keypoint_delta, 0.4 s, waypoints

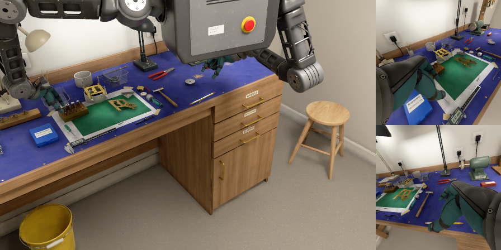R 76 706 1433, -61 71 -36, -51 0 86, 49, tips 15 3 125, 15 90 126, 6 44 74, -10 40 66. L -530 703 1155, 44 89 10, 22 -1 -97, 20, tips 15 -22 125, 15 -71 125, 6 -43 74, -10 -40 66. Base. Camera 857, -2 57 82, 100 3 0

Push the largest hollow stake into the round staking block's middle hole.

R499499501499501504503501496t500500500i500500500m500500500r500500500 L500500501498499504500499496t500500500i500500500m500500500r500501500 B498511453
